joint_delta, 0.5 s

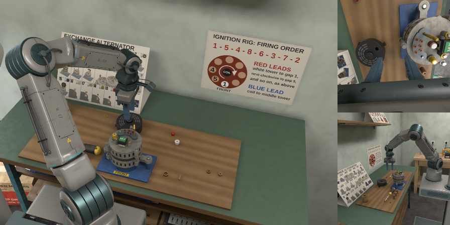R joints -58 40 -70 113 43 60 57, 506 47 201, -1 -1 -100, -100 -2 1, 44. Torso joints 590. Base. Camera -416 -314 1087, 73 17 -67, 26 -96 4

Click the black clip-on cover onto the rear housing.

R603637610358589497527500 B500500500
